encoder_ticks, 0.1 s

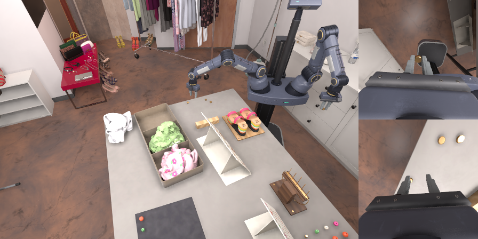R joints 47 40 -50 77 33 57 109, 171 -698 78, 0 1 -100, 46 89 0, 42. L joints -68 28 -84 120 11 52 -21, 352 246 205, 0 0 -100, -2 -100 0, 18. Torso joints 557. Base. Camera 1583 -456 1241, -68 -19 -71, -20 98 -7
2585,2507,1482,2925,2428,2693,3291,42,1269,2365,1094,3412,2168,2644,1812,18,557,0,0,2048

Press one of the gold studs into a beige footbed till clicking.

2634,2545,1489,2854,2449,2720,3314,42,1271,2366,1094,3412,2168,2644,1812,0,557,0,0,2048
